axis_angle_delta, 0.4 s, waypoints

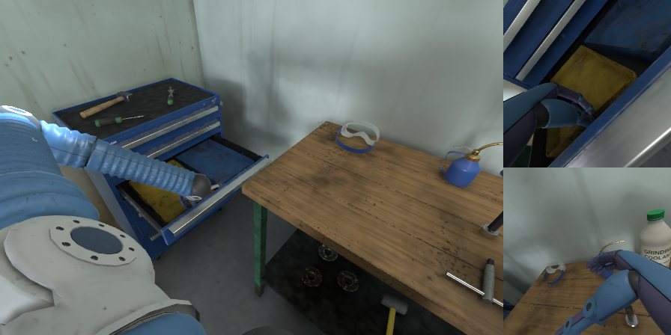R 766 -98 1123, 4 89 -45, 99 -9 -9, 116, tips 15 -27 139, 23 111 142, 6 111 142, -11 111 137. L 407 703 691, 0 5 -100, -6 -100 -5, 5, tips 15 -32 145, 23 -51 142, 6 -52 141, -11 -52 138. Head 41 37. Camera 69 60 1449, 58 52 -62, 66 -75 -2

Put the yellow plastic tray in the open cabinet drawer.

right position: 0.0 0.0 0.0; rotation: 0.65 -0.76 -0.02 0.1
left position: 0.1 0.0 -0.1; rotation: -0.99 -0.07 0.13 0.9; gripper: 0.7; thumb: 0.0 0.1 0.0; index: 0.0 -0.2 0.0; middle: 0.0 -0.2 0.0; ring: 0.0 -0.2 0.0
